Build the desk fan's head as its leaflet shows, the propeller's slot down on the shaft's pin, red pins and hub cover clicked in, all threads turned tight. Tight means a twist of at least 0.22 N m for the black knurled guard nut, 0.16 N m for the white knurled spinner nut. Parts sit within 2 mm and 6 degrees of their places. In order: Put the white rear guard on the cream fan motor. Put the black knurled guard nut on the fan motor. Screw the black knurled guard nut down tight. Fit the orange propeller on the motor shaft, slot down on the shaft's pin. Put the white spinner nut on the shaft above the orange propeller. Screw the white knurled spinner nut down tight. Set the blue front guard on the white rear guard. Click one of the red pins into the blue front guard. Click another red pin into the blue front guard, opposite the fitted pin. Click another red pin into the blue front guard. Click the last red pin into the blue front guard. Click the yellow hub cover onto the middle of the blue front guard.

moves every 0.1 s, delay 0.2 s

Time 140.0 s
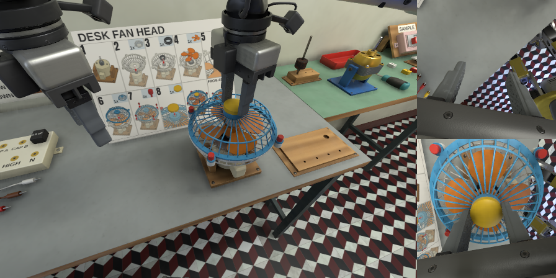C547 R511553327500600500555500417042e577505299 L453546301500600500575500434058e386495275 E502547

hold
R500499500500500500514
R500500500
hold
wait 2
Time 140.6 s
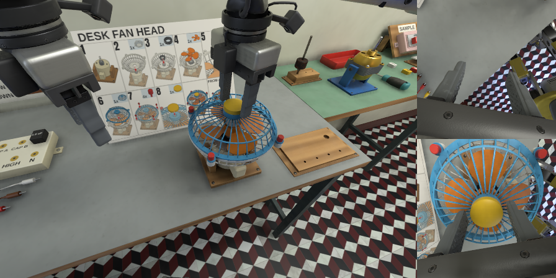C547 R511553327500600500555500417056e577505299 L453546302500600500575500434058e386495275 E502547

hold
R500492500
R501485501
R507483503
R516486505500500500507
R529488509
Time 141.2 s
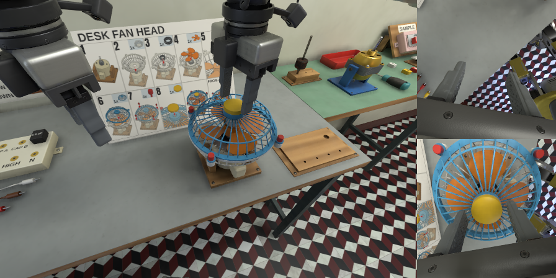C547 R511549327500600500555500417056e578503298 L453546302500600500575500434058e386495275 E502547

R540489513500500500509
R546489515
R547490515500500499507
R547490515
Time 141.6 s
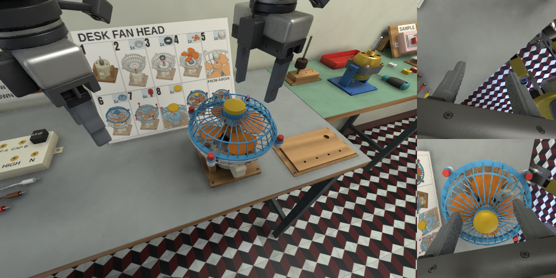C547 R522545330500600500555500417072e584503296 L453546302500600500575500434058e386495275 E502547

R546491515
R540492513
R533494511e511498491
R523496508
